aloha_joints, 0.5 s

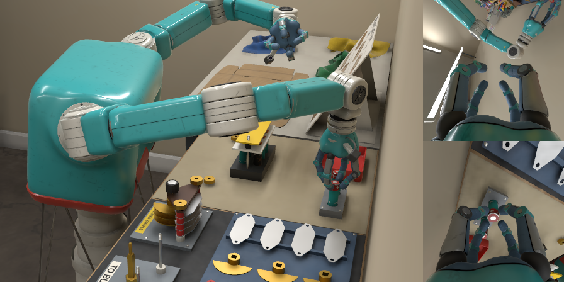R joints 111 44 -96 68 -66 84 75, 584 -177 876, 0 -1 -100, -85 53 0, 27, tips 0 -20 123, 20 0 123, 0 21 123, -20 0 123. L joints 101 75 -79 104 16 40 73, 470 82 1107, -1 -100 0, 30 0 -95, 34, tips 0 24 123, 24 0 123, 0 -23 123, -23 0 123. Torso joints 271. Base. Camera 401 -1384 1536, -7 90 -43, 100 8 1
[1.760, 1.308, -1.374, 1.816, 0.285, 0.694, 1.280, 0.27, 0.000, 0.024, 0.123, 0.024, 0.000, 0.123, 0.000, -0.023, 0.123, -0.023, 0.000, 0.123, 1.946, 0.764, -1.677, 1.179, -1.146, 1.470, 1.304, 0.21, 0.000, -0.020, 0.123, 0.020, 0.000, 0.123, 0.000, 0.021, 0.123, -0.020, 0.000, 0.123, 0.271, 0.000, 0.000, 0.000]

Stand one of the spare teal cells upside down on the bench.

[1.760, 1.308, -1.374, 1.816, 0.285, 0.694, 1.280, 0.27, 0.000, 0.024, 0.123, 0.024, 0.000, 0.123, 0.000, -0.024, 0.123, -0.024, 0.000, 0.123, 1.937, 0.763, -1.679, 1.184, -1.151, 1.460, 1.307, 0.03, 0.000, -0.012, 0.123, 0.013, 0.000, 0.123, 0.000, 0.013, 0.123, -0.013, 0.000, 0.123, 0.271, 0.000, 0.000, 0.000]
